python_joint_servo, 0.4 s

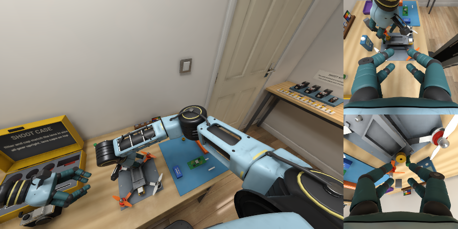R joints 79 2 -102 84 61 -91 39, 465 14 907, 30 -27 -92, 68 73 1, 32, tips 19 -24 131, 19 24 131, -19 23 131, -19 -24 131. L joints 56 81 -74 113 131 -56 8, 393 192 991, -1 -79 -62, -100 2 0, 26, tips 19 21 131, 19 -21 131, -19 -21 131, -19 21 131. Torso joints 752. Base. Camera 130 -34 1459, 67 -32 -67, -42 -91 0
right.servo_j([1.384, 0.034, -1.778, 1.464, 1.071, -1.596, 0.687])
right.gripper.move(0.032)
right.move_thumb(0.019, -0.024, 0.131)
right.move_index(0.019, 0.024, 0.131)
right.move_middle(-0.019, 0.023, 0.131)
right.move_ring(-0.019, -0.024, 0.131)
left.servo_j([0.986, 1.414, -1.299, 1.981, 2.294, -0.980, 0.147])
left.gripper.move(0.026)
left.move_thumb(0.019, 0.021, 0.131)
left.move_index(0.019, -0.021, 0.131)
left.move_middle(-0.019, -0.021, 0.131)
left.move_ring(-0.019, 0.021, 0.131)
torso.move(0.752)
base.move(0.000, 0.000, 0.000)

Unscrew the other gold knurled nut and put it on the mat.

right.servo_j([1.359, 0.022, -1.795, 1.436, 1.053, -1.575, 0.687])
right.move_index(0.019, 0.024, 0.132)
right.move_middle(-0.019, 0.024, 0.131)
right.move_ring(-0.019, -0.023, 0.131)
